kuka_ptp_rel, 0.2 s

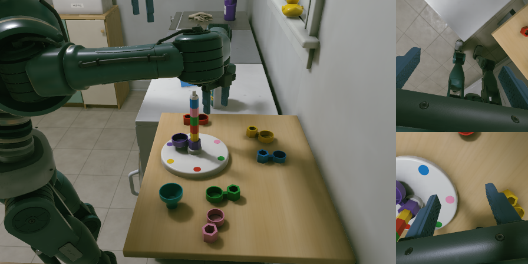R joints 96 34 -104 88 -84 80 -49, 510 -164 110, 0 0 -100, 98 20 0, 64. L joints 123 41 -102 96 -65 97 -125, 446 185 311, 0 0 -100, 0 -100 0, 110. Torso joints 477. Base. Camera 26 -864 573, 43 72 -55, 86 -52 0

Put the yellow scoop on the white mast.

R: PTP_REL {A1 -3.02, A2 -0.79, A3 2.00, A4 -13.22, A5 3.31, A6 -1.11, A7 -5.35}
